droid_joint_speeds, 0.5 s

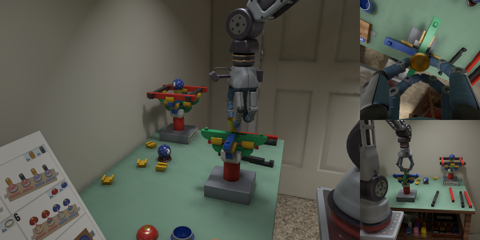R joints 19 -4 131 -1 53 44, 620 -109 1003, 0 -1 -100, 46 -89 1, 34, tips 18 -25 146, 18 25 146, -18 6 141, -18 -6 141. Torso joints 345. Base. Camera 494 672 1263, 35 -88 -32, -93 -36 -2

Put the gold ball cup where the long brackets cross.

[0.01, 0.00, 0.00, 0.01, -0.01, -0.24, 0.85, 0.000, 0.000, 0.000, 0.000, 0.000, 0.000, 0.000, 0.000, 0.000, 0.000, 0.000, 0.000, 0.000, 0.000, 0.000, 0.000]
